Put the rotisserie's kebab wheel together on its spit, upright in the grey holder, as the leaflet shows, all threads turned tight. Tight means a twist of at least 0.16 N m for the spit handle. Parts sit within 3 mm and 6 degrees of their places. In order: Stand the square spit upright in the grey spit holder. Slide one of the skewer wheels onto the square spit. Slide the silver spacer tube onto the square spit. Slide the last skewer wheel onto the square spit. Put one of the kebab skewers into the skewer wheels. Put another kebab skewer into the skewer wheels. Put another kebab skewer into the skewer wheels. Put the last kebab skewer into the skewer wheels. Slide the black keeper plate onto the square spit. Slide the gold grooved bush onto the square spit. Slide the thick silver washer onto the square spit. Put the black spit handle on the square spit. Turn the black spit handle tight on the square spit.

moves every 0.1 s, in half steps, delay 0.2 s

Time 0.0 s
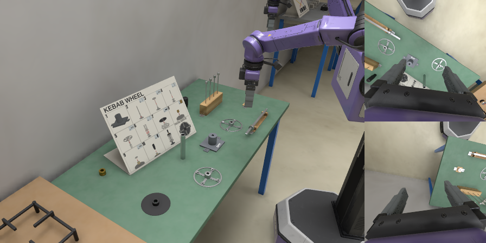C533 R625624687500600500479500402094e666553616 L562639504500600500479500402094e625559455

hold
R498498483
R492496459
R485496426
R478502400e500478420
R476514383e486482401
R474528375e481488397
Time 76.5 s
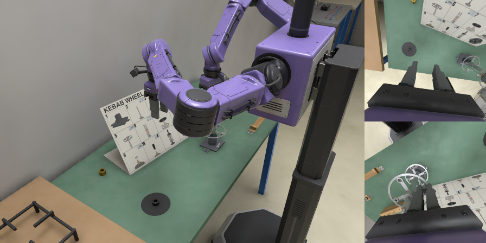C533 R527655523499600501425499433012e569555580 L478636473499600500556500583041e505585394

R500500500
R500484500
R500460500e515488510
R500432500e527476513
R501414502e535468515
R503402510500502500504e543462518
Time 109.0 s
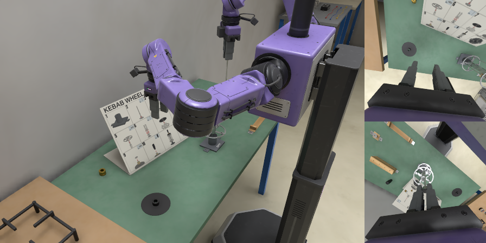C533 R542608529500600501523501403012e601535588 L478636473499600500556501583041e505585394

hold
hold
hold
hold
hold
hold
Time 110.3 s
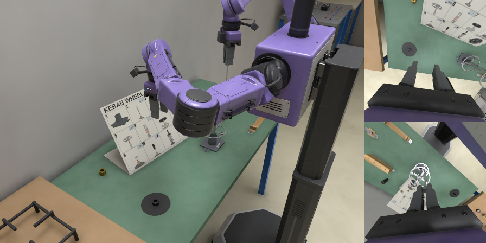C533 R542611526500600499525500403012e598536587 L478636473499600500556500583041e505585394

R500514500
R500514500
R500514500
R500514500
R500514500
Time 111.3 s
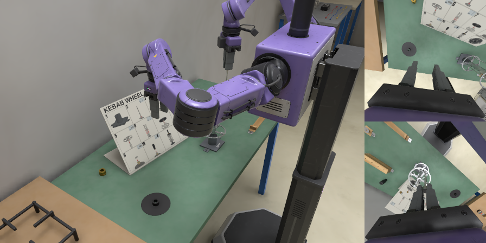C533 R542616526498600499525500403012e597537587 L478636473499600500556501583041e505585394

hold
R501526502
R500554500e475514504
R500584500e462522502
R500602500e453526500
R500612500e448528496
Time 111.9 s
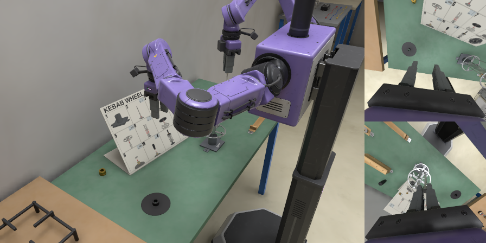C533 R543621526499600499525500403012e595537587 L478636473499600500556501583041e505585394

R500612500e446530493
R502608499
R502598499
R502576499
R502556499
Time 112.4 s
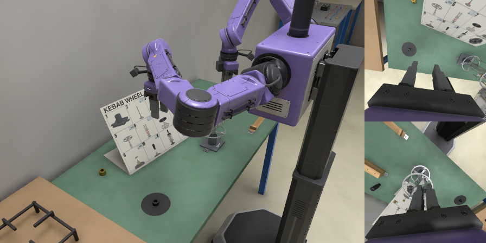C533 R542642526499600499525500403012e585543586 L478636473499600500556501583041e505585394

R503540501
R503534501
R501530502e483516498
R500526500
R500518500
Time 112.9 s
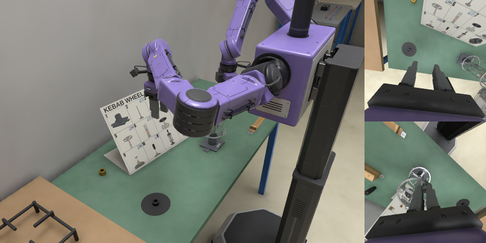C533 R543652526499600499525500403012e579546583 L478636473499600500556501583041e505585394

R500512500
hold
hold
hold
R500500500500500500520
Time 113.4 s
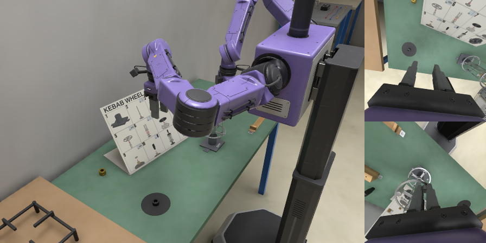C533 R543655526498600499525500403012e577548583 L478636473499600500556500583041e505585394

hold
hold
hold
R500496500 L500500496500500500510
R500474500 L496500471500496500500
R501448502 L490504444500490500500
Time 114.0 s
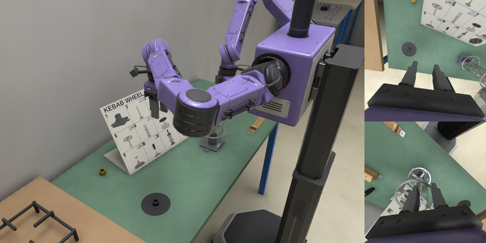C533 R543655526498600499525500403032e577548583 L478636473499600500556500583041e505585394

R503424501 L485530422500478500500
R505410504e552474525 L483560414500470500500
R511412526500496500500 L485596422500464500500
R519422553499492498500 L488618436500460500500
R529444589499486498500 L492630447497460499500
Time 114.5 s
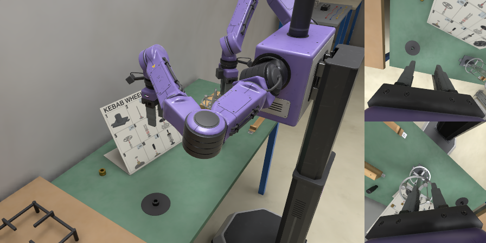C533 R543646527498600499525500403032e583544585 L476639464500600500549500587051e511599388

R538464613501478497500e605524591 L493634454497460499500e564584493
R545480630502472499500e615542597 L494636455498460501500e564580500
R547490638502468499500 L493636454498460501500e565580504
R548494640502466499500 L493638454498460501500e564574509
R548498640504464498500 L493638454498460501500e561568513
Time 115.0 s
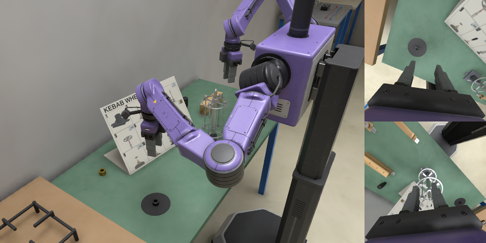C533 R548635542498600499534499406032e601545599 L474662453501600500525499597051e523618386

R548498640504462498500 L493636456498460501500e556562515
R550500641503462496500 L493630458499462503500e549558519
R549498642503462496500 L495612469499468503500e537548519
R549498642503464496500 L498588479499478503500e527538517
R549498642504464498500 L499556489501486502500
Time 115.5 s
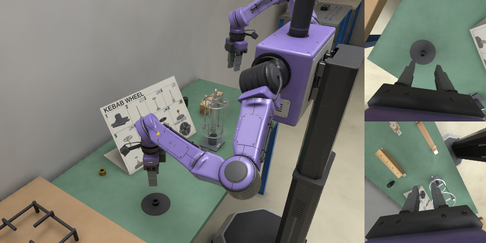C533 R556633568498600499555500416032e626559614 L472688444501600500499500600051e534631388

R549500642504464498500
R548500640502464499500
R546502632502464499500
R539514606504470498500
R526526574504476498500
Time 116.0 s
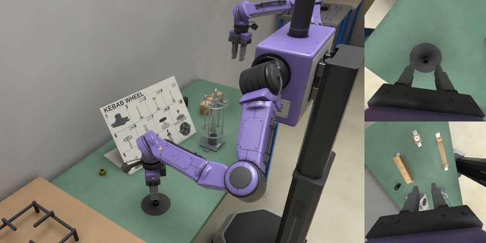C533 R565632595499600499573500432032e647578616 L472699442500600501488499599051e538636390

R516526543
hold
hold
R502504504
hold
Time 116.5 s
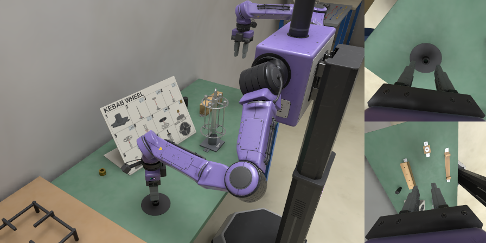C533 R570636609499600499583500444032e654587614 L472700442500600500488499599051e538636390

hold
hold
hold
L501524502e490494498
L503546505e484492500
L503560505
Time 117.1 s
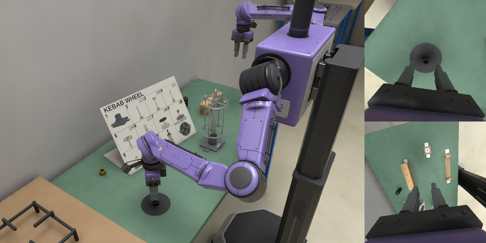C533 R571636610500600500583500444032e654587614 L472700442500600500488499599051e538636390

L505560504498500501500
L504554503
L503548501e503518514
L501534502500500500500
L500520500
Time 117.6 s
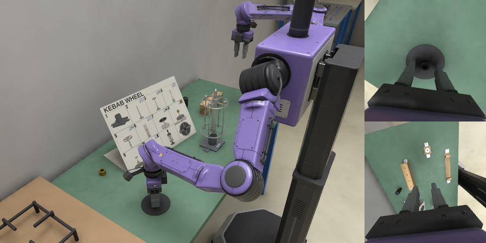C533 R571636610500600500583500444032e654587614 L473710442500600500488500599051e536635391

hold
hold
hold
L500500500500500500460
L500500500500500500460
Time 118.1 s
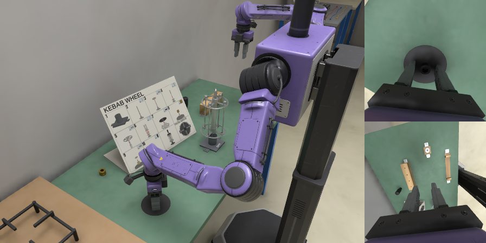C533 R571636610500600500583500444032e654587614 L473714442500600500488500599051e536637392

L500500500500500500464
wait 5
L500470500
L500440500500498500500e495476482
L498398501500492500500e493462474
L501372502500486500500e491454471
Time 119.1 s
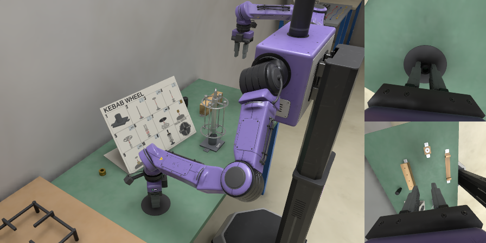C533 R571636610500600500583500444032e654587614 L473713442500600500488500599025e536637392

L501352502500482500500e486446469
L501346502499480498500e481442469
L501342502499478498500e477440474
L501342506499476498500e470436478
L502344521499474498500e457430482
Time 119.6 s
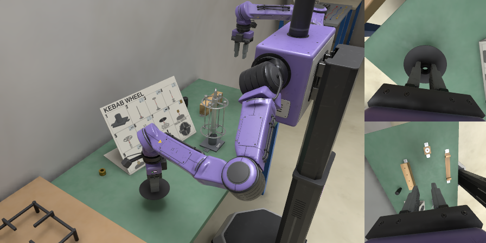C533 R571636610500600500583500444032e654587614 L473690442499600500480500598025e535629386

L506350540500472500500
R500500500 L507364569500468500500
L511382596500466500500
L514404620499464498500
L518420636499462498500
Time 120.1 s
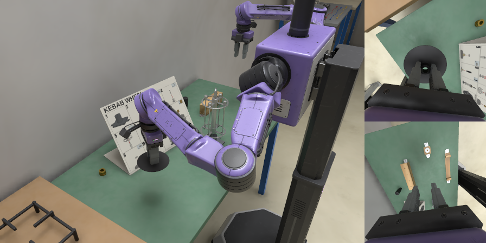C533 R571636609500600500583500444032e654587614 L473662447499600500463500593025e527616383

L517432643502462499500
L519436646502460499500
L520438648502460499500
L522440647502462499500
L532444649503462501500
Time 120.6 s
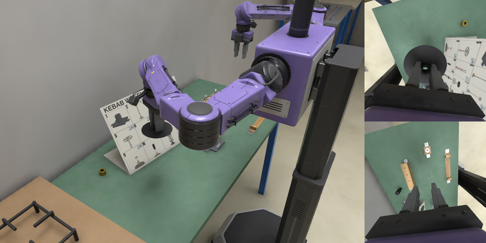C533 R570636610500600500583500444032e654587614 L476646471500600499442501581025e505589393

L546448645503464501500
L568458636503466501500e473406628
L589466625503468501500e485422619
L609478610503472501500
L624488597502476499500
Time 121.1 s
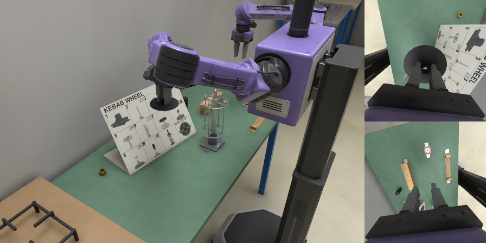C533 R570636610500600500583500444032e654587614 L482636498500600499424501565025e494564417

L633494588502478499500
L637496583502480499500e518446610
L641498581502480499500
L639498578502480499500
L634498573502482499500
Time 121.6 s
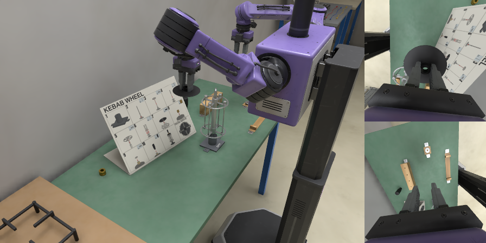C533 R571636610500600500583500444032e654587614 L504633517500600499414500552025e495551438

L623500568502484499500e543466606
L594512552502488499500
L564524534501492497500
L533524519
hold
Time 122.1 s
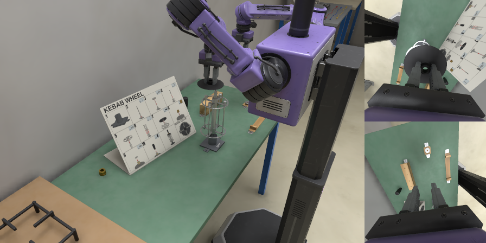C533 R571636610500600500583500444032e654587614 L529634531499600499409500542025e502543459

hold
hold
hold
hold
hold
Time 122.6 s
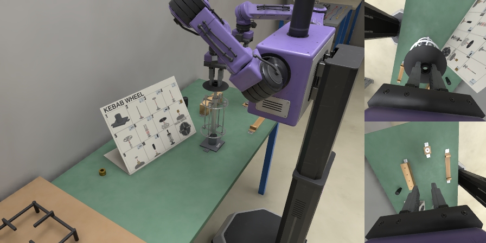C533 R570636610500600500583500444032e654587614 L533637533501600500408501540025e503544464

L500498500
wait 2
L502500499
L502506499
L501510497
L501514497
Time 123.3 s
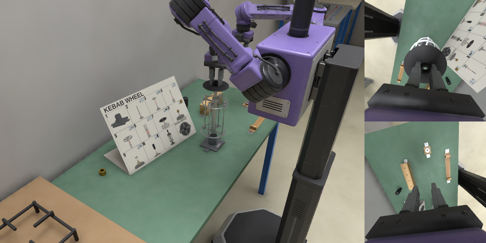C533 R571636610500600500583500444032e654587614 L533637533501600500408501540025e503544464

L500514500
L500514500
L500514500
L500514500501498502500
L500514500
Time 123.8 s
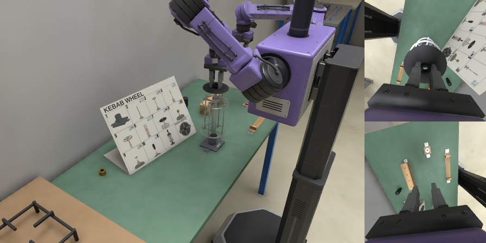C533 R571636610500600500583500444032e654587614 L533640533501600500408501540025e503544465

L500514500
L501514497500500500500
L502514499
L500514500
L500514500
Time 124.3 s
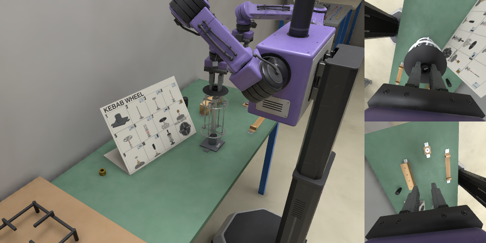C533 R571636610500600500583500444032e654587614 L533643533500600500408500539025e503545467

L500514500
L500514500
L500514500
L499514498e494510506
L499514498
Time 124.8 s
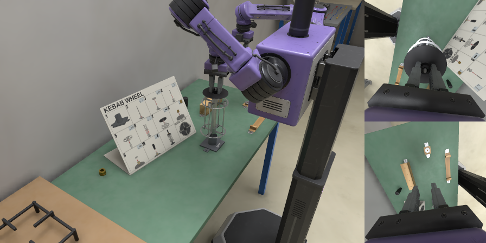C533 R571636610500600500583500444032e654587614 L533646533500600500408500539025e503546468

L501516497
L500514500
L502514499
L500514500
L500514500
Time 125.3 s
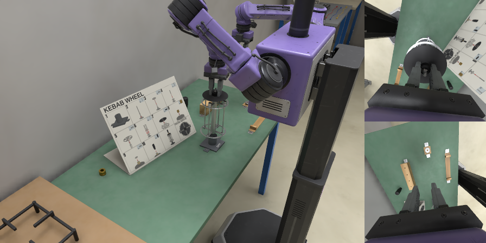C533 R571636610500600500583500444032e654587614 L533649533500600500408500539025e502547470

L500512500
hold
hold
hold
hold
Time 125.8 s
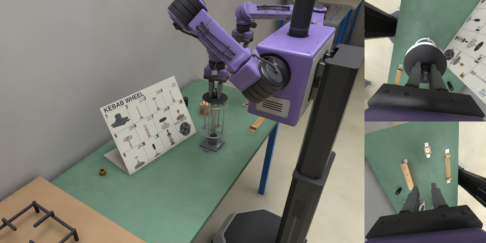C533 R571636610500600500583500444032e654587614 L533651533500600500408500539025e502548471

L500500500500500500520
hold
hold
hold
L499486498
L501458497
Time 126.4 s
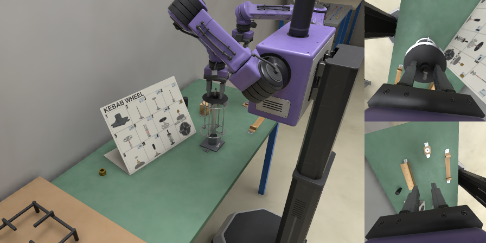C533 R571636610500600500583500444032e654587614 L533651533500600500408500539045e502548471

L496432493500500500509e503478460
L489416483e502474440
L467424463503496501500e493480415
L439446433503494501500e483492387
L417472408504490500500e476506361
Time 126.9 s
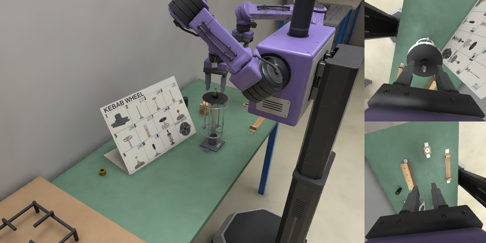C533 R571636610500600500583500444032e654587614 L532642532500600500408500539054e502545466

L403488391504490500500e475522343
L399498384504488500500e479538334
L397500380504488500500
L395504384504488500500
L391510390504486500500
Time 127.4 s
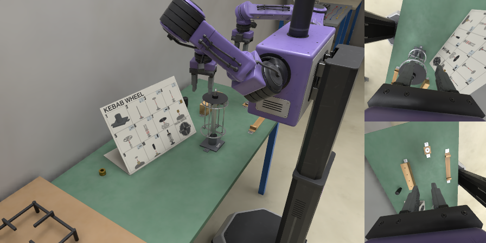C533 R570636610500600500583500444032e654587614 L516636514500600504406498533054e498547441

L385520400506484499500e513592359
L377532414506482499500e511598385
L370544431507480501500e507594415
L364554450507480501500
L360562464510478502500
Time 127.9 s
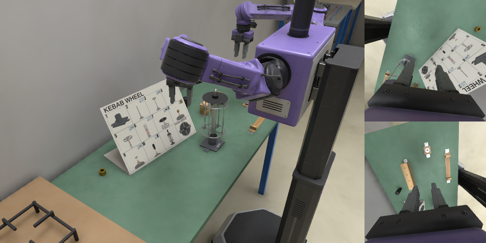C533 R571636609500600500583500444032e654587614 L494639495500600509403498524054e499562411

L358568472510476502500
L356570477510476502500
L354572478510476502500
L355572480512476501500
L355570480513476502500
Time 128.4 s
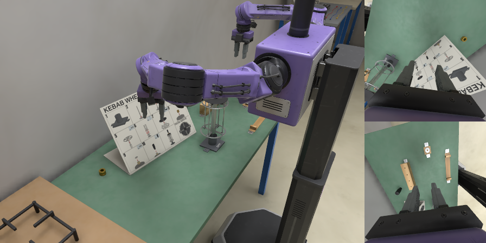C533 R571636610500600500583500444032e654587614 L468650489499599516400498510054e498573405

L355570480513476502500e466526543
L354568481513476502500e464528551
L355572480513476502500e460538557
L356574482513476502500e459542567
L364584484511476503500e461556571
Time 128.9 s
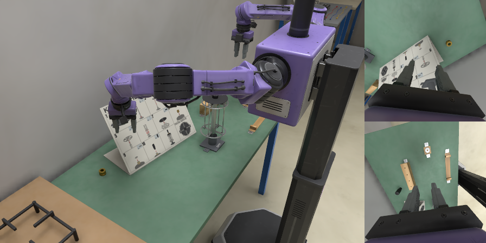C533 R571636610500600500583500444032e654587614 L441663486497597523400499494054e492577412

L377598486511476503500
L401614489511476503500
L427630491511478503500
L453630493510482502500
L473616496508486502500
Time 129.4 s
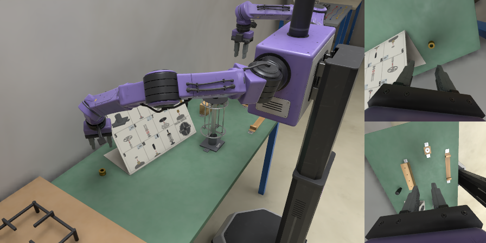C533 R571636610500600500583500444032e654587614 L418680484494595529402500479054e485587426

L487586498
L496552500502494504500
hold
hold
hold
